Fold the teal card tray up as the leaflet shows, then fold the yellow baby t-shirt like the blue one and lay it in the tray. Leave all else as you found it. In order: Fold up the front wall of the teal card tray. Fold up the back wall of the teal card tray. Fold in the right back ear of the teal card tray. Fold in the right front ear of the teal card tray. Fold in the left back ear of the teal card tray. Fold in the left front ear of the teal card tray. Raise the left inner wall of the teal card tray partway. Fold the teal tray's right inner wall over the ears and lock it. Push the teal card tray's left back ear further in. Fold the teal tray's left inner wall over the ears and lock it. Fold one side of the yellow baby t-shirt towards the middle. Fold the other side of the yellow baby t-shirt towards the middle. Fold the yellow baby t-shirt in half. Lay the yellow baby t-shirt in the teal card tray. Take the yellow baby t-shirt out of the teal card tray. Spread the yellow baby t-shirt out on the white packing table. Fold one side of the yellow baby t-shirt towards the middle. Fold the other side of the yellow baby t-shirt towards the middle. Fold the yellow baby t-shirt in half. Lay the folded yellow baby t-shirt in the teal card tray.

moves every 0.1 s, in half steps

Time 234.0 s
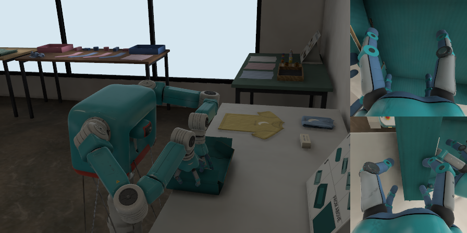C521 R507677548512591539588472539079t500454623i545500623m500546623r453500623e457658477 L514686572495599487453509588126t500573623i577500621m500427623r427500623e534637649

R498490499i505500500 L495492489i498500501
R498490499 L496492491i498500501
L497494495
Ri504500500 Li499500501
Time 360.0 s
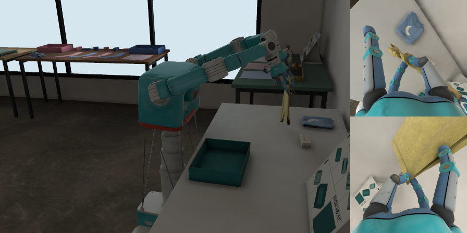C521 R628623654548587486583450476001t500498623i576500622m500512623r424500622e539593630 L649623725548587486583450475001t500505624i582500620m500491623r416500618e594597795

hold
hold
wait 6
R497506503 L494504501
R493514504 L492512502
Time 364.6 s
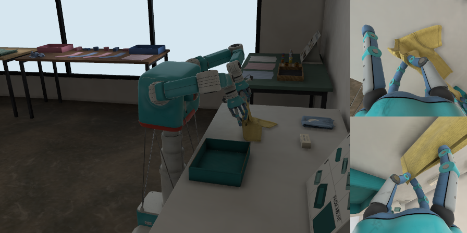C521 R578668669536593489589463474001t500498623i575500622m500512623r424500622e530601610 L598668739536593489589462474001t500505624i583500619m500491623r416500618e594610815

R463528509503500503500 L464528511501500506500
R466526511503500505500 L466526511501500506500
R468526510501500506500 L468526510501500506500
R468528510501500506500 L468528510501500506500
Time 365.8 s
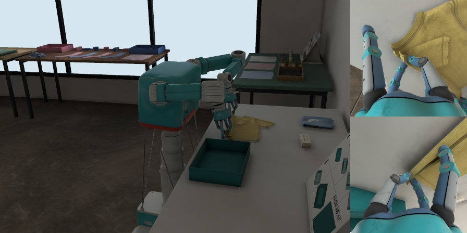C521 R558687675522597493594477473001t500497623i575500622m500512623r424500622e534612611 L578687745522597494593477473001t500505624i583500619m500491623r416500618e597621813

R479514507501500506500 L478514501501502506500e499594504
R483512506501500506500 L483512504501500506500e490634511
R489506505 L491506506e488598511
Le493538504
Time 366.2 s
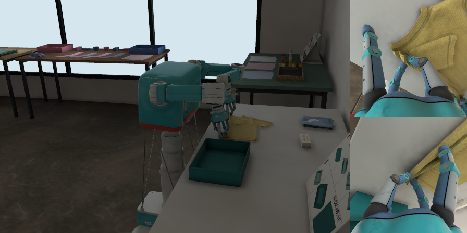C521 R555690676518598494594481473001t500497623i575500622m500512623r424500622e535615611 L575690746518598494594481473001t500505624i583500619m500491623r416500618e596641815

hold
hold
L499500502
hold
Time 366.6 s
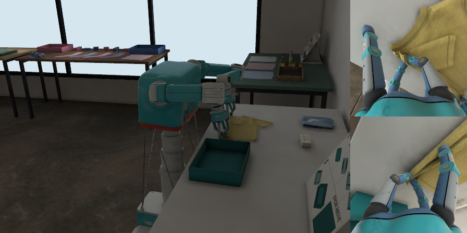C521 R555690676518598494594481473001t500497623i575500622m500512623r424500622e535614611 L575690746518598494594481472001t500505624i583500619m500491623r416500618e595642815

R496498499500500502500t500518486i502500499m500473481r498500499 L496498501500500502500t500481486i503500498m500527480r498500499
R492498502503500505500t500499496i509500495m500491493r490500495 L490496502501500506500t500499495i504500497m500508492r496500497
R488498503504500507500t500479500i514500492m500514500r484500490 L488496503502500508500t500521499i509500494m500484499r491500493
R486496503502500508500t500471500i516500490m500523501r485500490 L489498505502500508500t500526500m500475501r492500494
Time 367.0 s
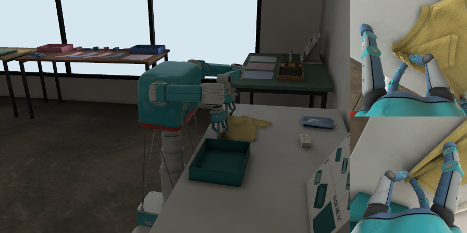C521 R553690676514599496595485472016t500486623i585500616m500515621r413500616e534615610 L573690746514599496595485472016t500516622i586500617m500486621r411500614e595642815

R486496503502500508500t500471500i514500491m500526502r489500492 L487498505504500507500t500528501m500472502r493500494
R489498505502500508500t500485500m500515501r493500494 L486496503502500508500t500514500m500484501r494500495
R488498503502500508500t500495500 L486496503502500508500t500505500m500494500
R487496505502500508500m500501500r498500498 L489498505502500508500i503500497
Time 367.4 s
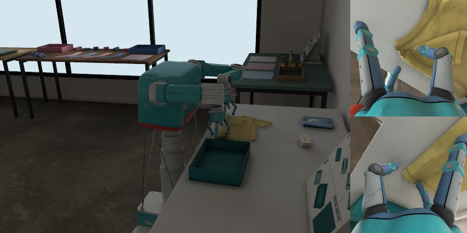C521 R550690677508600498596491472056t500465623i595500610m500534623r405500609e534615610 L571690747508600497596491472056t500535623i590500614m500466623r404500609e595642815

R488496503501500506500t500501500 L490498502501500506500
R494498501i502500498 L494498501i504500497
hold
Li503500497
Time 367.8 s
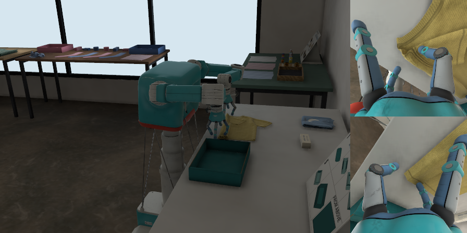C521 R549690677507600498596493472056t500465623i595500610m500534623r404500608e534615610 L570690748506600498596493472056t500535623i592500612m500465623r403500608e595642815

Li503500497
R500492500t500508500m500492500 L500488500500500502500t500492500i504500496m500508500
R500480500500500502500t500502499i501500499m500496499e496480501 L500474500501500504500t500488500m500512500
R506466499501500506500t500510498i499500500m500485496r502500502e494474500 L509460494503500505500t500493500m500506500
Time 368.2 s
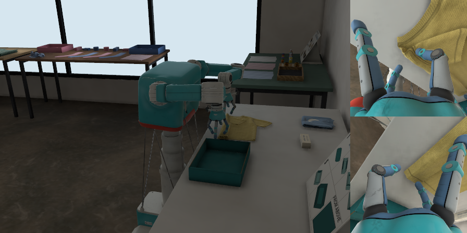C521 R550687677505600498596494472046t500470622i594500610m500530623r404500608e534613610 L570687747504600498596495472040t500526623i592500612m500473623r403500608e595641815

R512454497502500510500t500504500i502500498m500495500r499500500 L521448486504500509500t500494498i503500497m500510497r501500501
R525454494502500510500t500503501 L538450478502500508500t500497500i504500496m500503500r501500500
R539468490t500502501m500500502 L551468473501500504500t500494498i503500497m500509497r501500501
R550478487t500504499i503500498m500494498r501500501 L560480466t500487495i501500499m500518492r503500502
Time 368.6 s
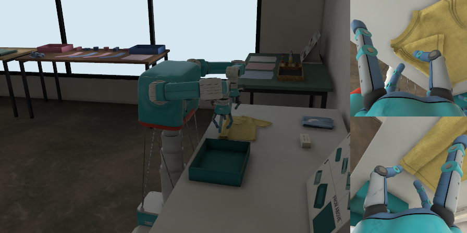C521 R556679676500600500596500472036t500475623i594500611m500524623r403500608e532609610 L579678742500600500596500472027t500520622i592500612m500481621r406500610e597635813

R554486484t500513495i499500500m500481492r504500503 L563486464t500499500i504500496m500502500r498500498
R554490484t500502499i502500498m500496499r501500501 L563490464t500494498i503500498m500508497r500500499
R554494484t500507498i498500501m500490497r503500502 L565492465t500507503i507500494m500490505r497500498
R554496484t500494503i503500498m500510504r498500498 L565494465i505500495
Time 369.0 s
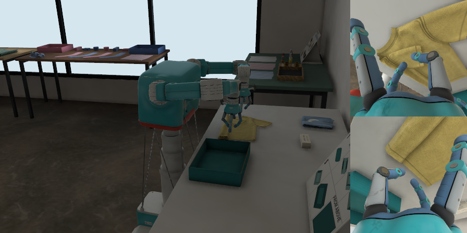C521 R568678672500600500596500472017t500483620i594500610m500513619r406500610e533610610 L594677735499600500596501472020t500518621i595500610m500484621r404500609e598634807

R554496486 L563496464t500506503i502500498
R556498486 L563500464
R556502486t500498501r499500499 L563502464
R554504484 L563504464
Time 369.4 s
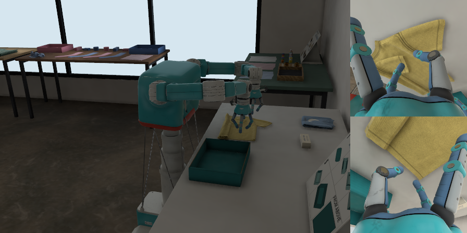C521 R580678669500600500596500472033t500477623i596500609m500523623r404500608e536612613 L608677727499600500596501472030t500522623i596500609m500478623r404500608e600634799

R552506485 L561506464
R548514488 L560514466
R545524489 L556524467
R532528490 L542532477
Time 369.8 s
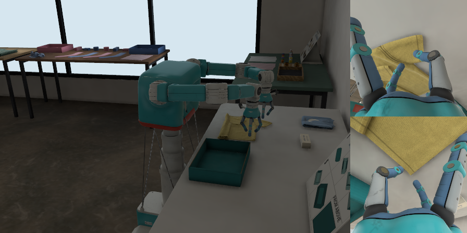C521 R590682667500600501596501472033t500477623i596500609m500523623r404500608e539616616 L619681720499600500596501472030t500522623i596500609m500478623r404500608e600634790

R517528494 L524534488
R504520499 L509526496
hold
hold
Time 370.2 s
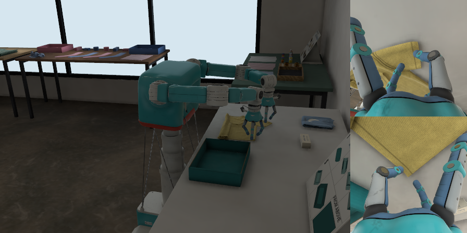C521 R592687666500600501596500472033t500477623i596500609m500523623r404500608e540619617 L623687718500600500596500472030t500522623i596500609m500478623r404500608e600637787

R498498500
hold
hold
R500504500 L498506500
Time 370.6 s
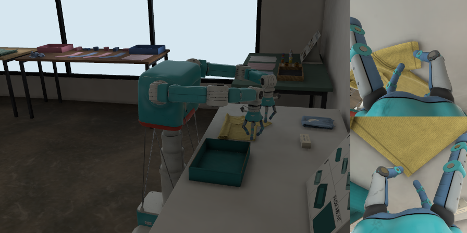C521 R592687666500600501596500472033t500477623i596500609m500523623r404500608e540619617 L623687718500600500596500472030t500522623i596500609m500478623r404500608e600637787

R500512500 L499512502
R500516500 L497516503
R500516500 L497516505
R500514500 L497516505
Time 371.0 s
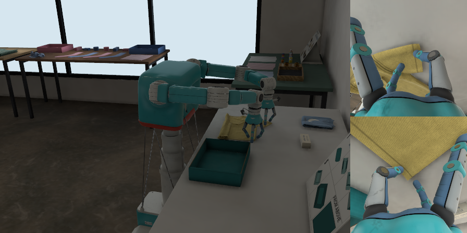C521 R593691666500600500596500472033t500477623i596500609m500523623r404500608e540621618 L622691719500600500596500472030t500522623i596500609m500478623r404500608e599639788

R502514500 L499514502
hold
L498500500
hold
hold
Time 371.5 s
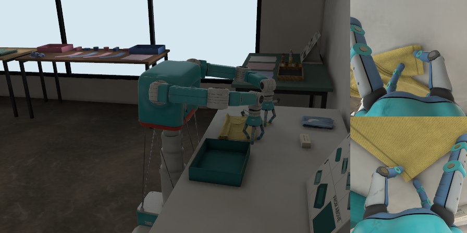C521 R593692666500600500596500472033t500477623i596500609m500523623r404500608e541622618 L622692719500600500596500472030t500522623i596500609m500478623r404500608e599640788

R498498500
R498500500 L500500500
R498504500 L498504500
R498504500 L498506500
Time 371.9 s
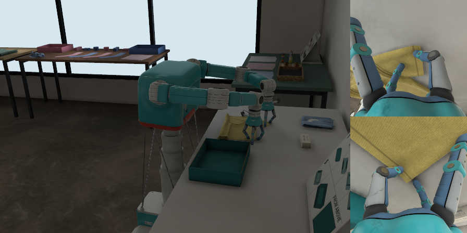C521 R593693666500600501596500472033t500477623i596500609m500523623r404500608e541623618 L622693719500600500596500472030t500522623i596500609m500478623r404500608e599640788

R498504500 L498504500
R498506500 L498506500
L499506502
L499506502t500501500
hold
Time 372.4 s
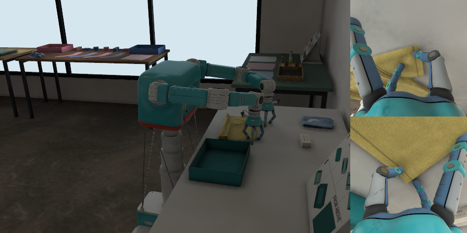C521 R593693666500600501596500472032t500478623i596500609m500523623r404500608e541623618 L622694719500600500596499472030t500522623i596500609m500478623r404500608e599641788

Rt500498501
Lm500499501
hold
Lt500501501
Lm500498501
Lt500502501
Rt500502501m500497500 Lt500497501m500503501
R496504501t500503501m500496501 L496506501t500496500m500504500
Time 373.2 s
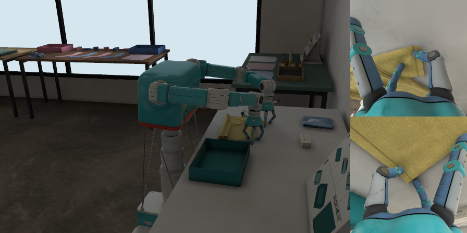C521 R593693666500600501596500472032t500478623i596500609m500523623r404500608e541623618 L622694719500600500596500472029t500521623i596500609m500479623r404500608e599641788

R494504501t500504500 L495506503t500495500m500505500
R494504501t500504500m500495500 L495506503t500495500m500505500
R494504501t500504501m500494500 L493506504t500496500m500504500
R494504501t500503501m500494500 L493504504t500496500m500504500
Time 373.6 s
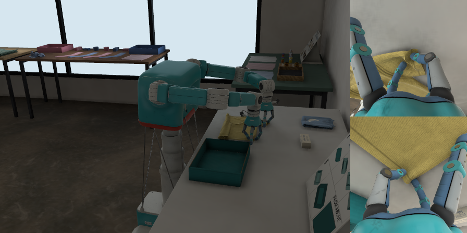C521 R592693666500600501596500472018t500485622i596500609m500517623r404500608e540623618 L621694719500600500596500472015t500514622i596500609m500486622r404500608e599641788

R494504501t500503501m500495500 L493504504t500496501m500504501
R494504501t500504501m500494500 L492506502t500497501m500503501
R494504500m500494500 L492506502t500497501m500504501
R494504500t500504501m500494500 L493506504t500496500m500504500
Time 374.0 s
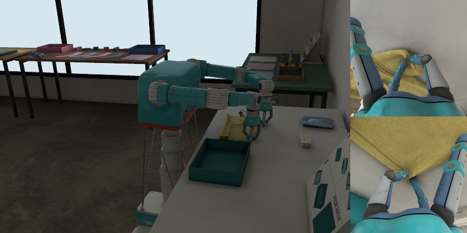C521 R591693667500600501596500472006t500491623i596500609m500511624r404500608e540623617 L620694720501600500596499472004t500508623i596500609m500491623r404500608e599641789

R494504500t500504500m500494499 L493506504t500496500m500504500
R492504500t500504500m500494499 Lt500496500m500504500
Rt500504500m500493500 L495504503t500501500m500504500
R494506501t500504500m500492501 Lt500499500m500501500
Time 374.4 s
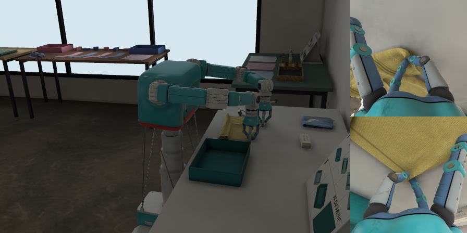C521 R590693667501600500596500472001t500494623i596500609m500508625r404500608e540622617 L620694720500600500596499472001t500507623i596500609m500493623r404500608e599641790

Rt500502499m500495498 Lt500490495i498500502m500513492r502500502
R494508501t500512493i499500501m500482488r501500501 L496506501t500482489i495500504m500523483r505500504
R496508501t500520487i496500503m500471477r503500503 Lt500477484i495500504m500530475r505500504
Rt500525482i494500505m500465469r505500504 Lt500478484i495500504r505500504
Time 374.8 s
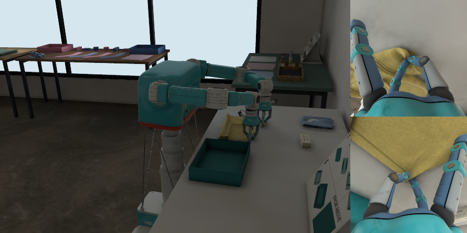C521 R590693667501600500596499472000t500494623i593500611m500508625r405500610e540622617 L619694720501600500596499472000t500506623i592500612m500494623r408500612e599641790

R496504499t500524483i495500504m500465470r505500504 Li495500504r505500504
Ri495500504r505500504 Li495500504r505500504
Ri495500504r505500504 Li494500504r506500504
Ri494500504r506500504 Li494500504r506500504
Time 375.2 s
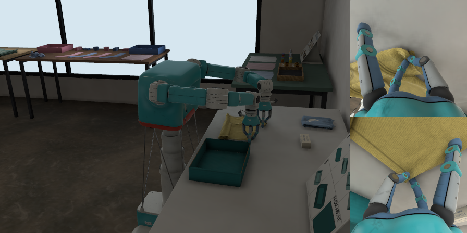C521 R590693667501600500596500472000t500495623i588500615m500508625r411500615e540622617 L619694720501600500596499472000t500506623i586500617m500494623r414500617e599641790

Rr506500504 Li495500503
Rr506500504 Li495500503r504500503
Ri496500502r506500503
Ri496500502r506500503 Li497500502r501500500
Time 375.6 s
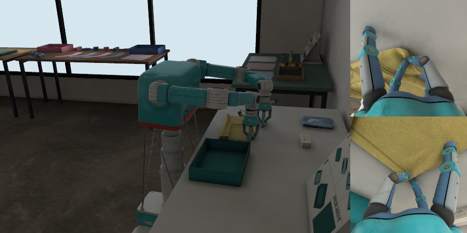C521 R590693667501600500596500472000t500495623i582500619m500508625r419500619e540622617 L619694720501600500596499472000t500506623i581500620m500494623r418500619e599641790

Ri496500502r506500503 Lr498500498
Ri496500502r505500502
Ri496500502 Li500500499
Ri496500502r502500501 Li501500499
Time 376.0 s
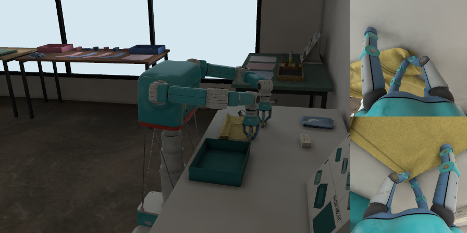C521 R590693667501600500596500472000t500495623i578500621m500508625r425500621e540622617 L619694720501600500596499472000t500506623i579500621m500494623r420500620e599641790

Li500500499
Li497500501
hold
Ri499500500 Li497500502
Li498500501
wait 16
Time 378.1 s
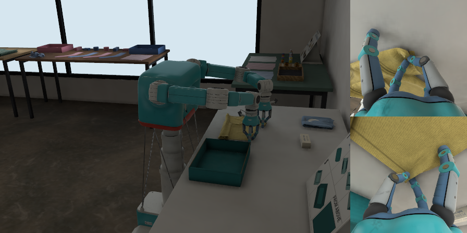C521 R590693667501600500596500472000t500495623i575500622m500508625r425500622e540622617 L619694720501600500596499472000t500506623i575500622m500494623r420500620e599641790

R496498501 L495494503
R494492501 L493484504
R494486501 L493474504
R494482501 L491470504
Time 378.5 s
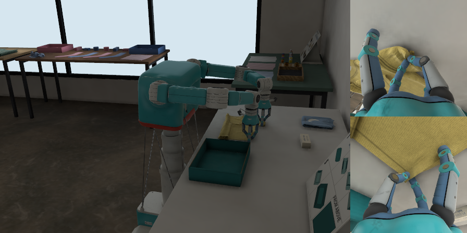C521 R589692667500600500596500472000t500495623i575500622m500508625r425500622e539621616 L618691721500600500596500472000t500506623i575500622m500494623r420500620e599640791

R492484502 L486468503
R492486502 L483468504
R492486502 L479468507
R490486502 L477470508
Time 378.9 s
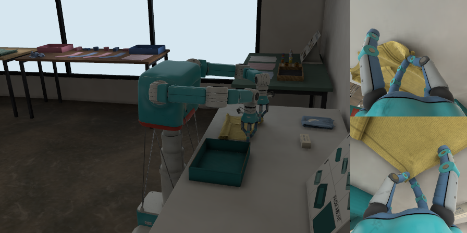C521 R588689667500600500596500472000t500495623i575500622m500508625r425500622e539620616 L615684722500600500596500472000t500506623i575500622m500494623r420500620e600637792

R488488503 L475472508
R488490503 L475476506
R489492505 L475480508
R489494505 L475484508
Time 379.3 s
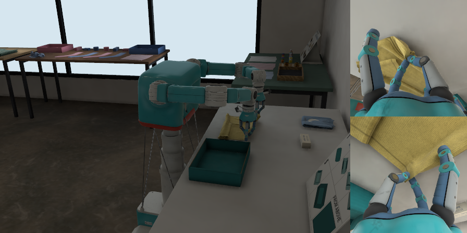C521 R585687668500600500596500472000t500495623i575500622m500508625r425500622e538619615 L610680723500600500596500472000t500506623i575500622m500494623r420500620e600635795

R492496502 L483490506
L492494502
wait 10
R498496500
hold
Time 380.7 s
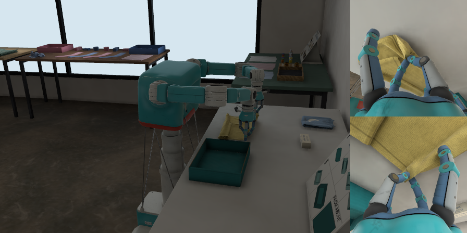C521 R585687668500600500596500472000t500495623i575500622m500507625r425500622e538618615 L608679724500600500596500472000t500506623i575500622m500494623r419500620e600634795

hold
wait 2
R492494502 L483490504
R486492503 L468484510
R483492506 L460484512
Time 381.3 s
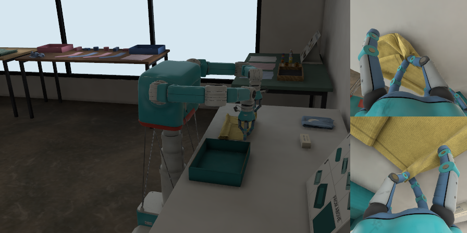C521 R584686668500600500596500472000t500495623i575500622m500507625r425500622e538618614 L605678725500600500596500472000t500506623i575500622m500494623r419500620e600634796

R485494506 L458490513
R484496504 L458498513
R483498504 L458504513
R483500506 L460510512
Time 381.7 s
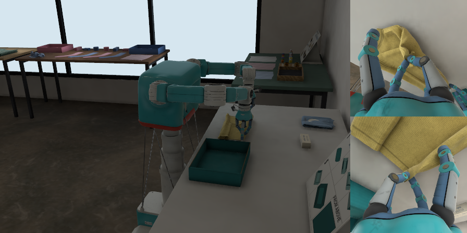C521 R581686669500600500596500472000t500495623i575500622m500507625r425500622e537617613 L597677727500600500596500472000t500506623i575500622m500494623r419500620e600634799

R485500506 L462514512
R486500503 L468516510
R488500503 L471516509
R490502502 L473516509
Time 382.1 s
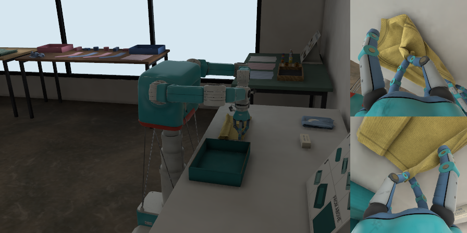C521 R578687670500600500596500472000t500495623i575500622m500507625r425500622e536617613 L590681729500600500596500472000t500506623i575500622m500494623r419500620e599637800

R490502502 L477516508
R490502502 L481518505
R492502502 L484516504
L490508502
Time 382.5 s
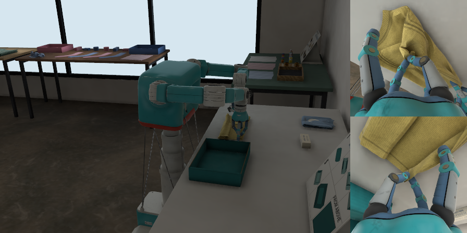C521 R576688670500600500596500472000t500495623i575500622m500507625r425500622e536618612 L585685730500600500596500472000t500506623i575500622m500494623r419500620e599639801

hold
hold
L498498500
hold
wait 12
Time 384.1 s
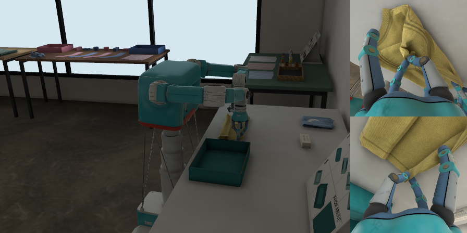C521 R576688670500600500596500472000t500495624i575500622m500507625r425500622e536618612 L585686730500600500596500472000t500506623i575500622m500494623r419500620e599640801

R491498504t500523483m500466471 L487498505t500479485m500529477r498500498
R481500507t500512490i506500497m500478482r494500497 L477500508t500489491i506500497m500517486r496500498
R477500506t500492498i514500492m500502495r488500494 L473500509t500508498i512500494m500496497r491500494
R477498506t500480500i520500487m500518498r484500491 L473500509t500519500i519500488m500481500r486500489
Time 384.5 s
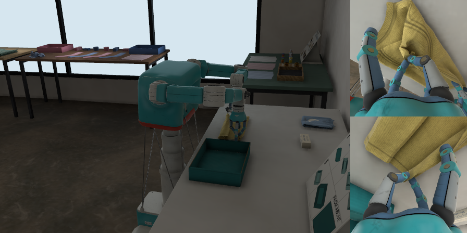C521 R573688671500600500596500472000t500494622i581500619m500507623r419500619e536618612 L581686732500600500596500472000t500507622i581500620m500494621r417500619e598640802

R475496506t500478501i515500490m500521499r486500491 L473498509t500521502i516500489m500478502r489500492
R475494508i509500493m500518502 L473496509i508500494m500482503
R477492508t500495500m500508501r495500496 L475494506t500505500i504500496m500492501
R479492507r497500497 L479492505r497500497
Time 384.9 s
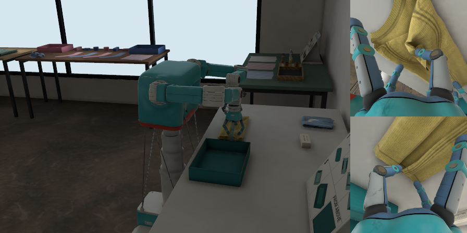C521 R569688673500600500596500472039t500473623i595500609m500525623r407500612e535617611 L577686733500600500596500472039t500527623i595500610m500474623r408500612e598641802

R481486505r497500497 L483484504r497500497
R484478502 L484476504i502500498r497500497
R485468500r498500498 L486468503i502500498
R487464499 L491464504i502500498
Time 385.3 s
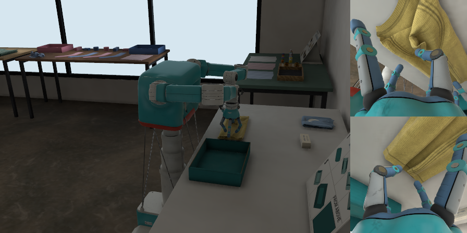C521 R565684673500600500596500472040t500473623i596500608m500526623r407500611e534615610 L573682734500600500596500472040t500527623i593500612m500473623r407500612e599639801

R492474500r498500498 L495474503
Li502500498
R500496500r498500498 Li502500498
Li502500498
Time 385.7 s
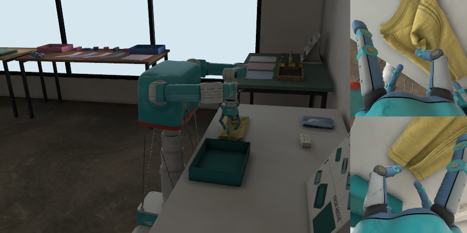C521 R564681673500600500596500472040t500473623i596500608m500526623r408500612e533613609 L572679734500600500596500472040t500527623i591500613m500473623r407500612e599637801

R498496499500502500500r498500498 L500498500500500502500
R496488493500506500500r498500498e492488494 L507498496502500510500
R494476483500510500500r498500498e485480489 L516498492504500517500i504500497
R489464472500516500500 L522498490507500521500
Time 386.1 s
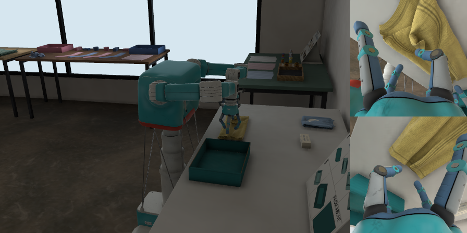C521 R564678671500600500595500468040t500473623i596500608m500526623r409500613e531611608 L574679733493600502596507472040t500527623i590500614m500473623r407500612e599637801

R484456463500520500500 L521498493507500521500
R483454457500522500500r496500497 L519498493505500521500i503500497
R482458455500524500500 L519500493505500521500i503500497e501496498
R482468455500526500500 L517500494507500519500i503500497e503486495
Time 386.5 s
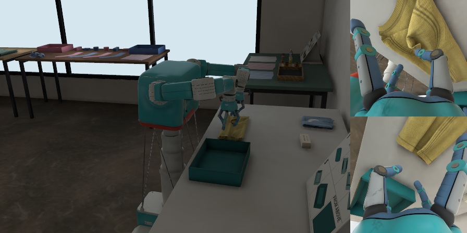C521 R561670662500600500589500453040t500473623i596500608m500526623r408500612e522606601 L578679732477597507593524472040t500527623i593500611m500473623r407500612e599638800

R483476459500526500500r497500497 L516502492507500519500e503490487
R484482463498526500500r497500497 L516518492503500514500
R485486467498526500500r497500497 L517532494501500506500
R487486466500524500500 L508532498
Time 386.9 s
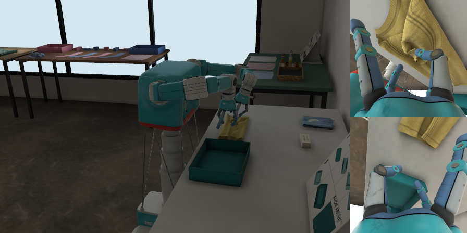C521 R557666654500600500578500437040t500473623i596500608m500526623r407500611e514603596 L582683730467594510590534473040t500527623i593500611m500473623r407500611e599639797

R487486464500524500500 L494526501
R485488465500526500500 L481516505
R485488465500526500500 L473506509
R485488465500524500500 L472498511
